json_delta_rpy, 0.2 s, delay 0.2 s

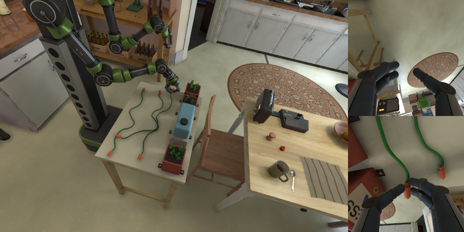R 600 43 67, 6 24 -97, -99 10 -4, 7, tips 0 -10 142, 12 14 146, -12 14 146. L 461 409 203, 35 18 -92, 12 96 23, 29, tips 0 23 145, 12 -23 146, -12 -23 146. Base. Camera 742 -834 877, -7 63 -77, 96 25 12

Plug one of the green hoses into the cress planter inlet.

{"right": {"position": {"x": 2.0, "y": 2.6, "z": -2.8}, "rotation": {"roll": 1.3, "pitch": 2.3, "yaw": -7.5}, "grip": 0.00}}
